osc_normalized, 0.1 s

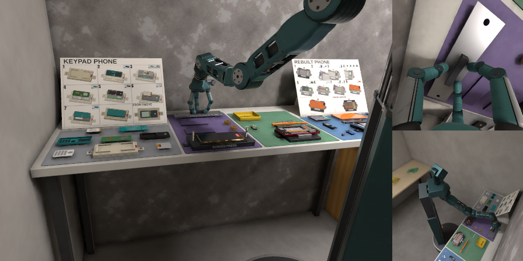R 575 -325 837, 0 0 -100, -65 76 0, 44, tips 0 -30 153, 26 15 153, -26 15 153. Base. Camera 58 758 1198, 41 -84 -36, -89 -45 3

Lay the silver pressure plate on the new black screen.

[0.000, -0.001, -0.002, 0.000, 0.000, 0.000, 0.41, 0.000, 0.000, 0.000, 0.000, 0.000, 0.000, 0.000, 0.000, 0.000, 0.000, 0.000, 0.000]
